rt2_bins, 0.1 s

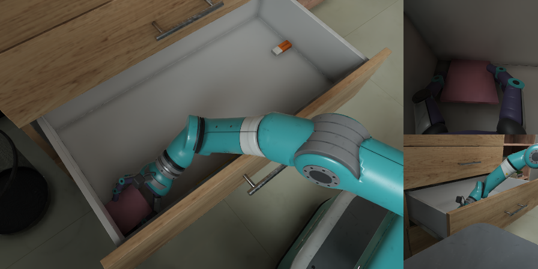R 588 295 27, 15 81 -57, 99 -11 10, 73, tips 0 -48 122, 10 33 123, -10 46 123. Camera 381 332 720, 27 -36 -89, -75 -66 4

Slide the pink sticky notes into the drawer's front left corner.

0 136 125 129 125 127 119 57 128 126 128 128 132 128 128 130 128
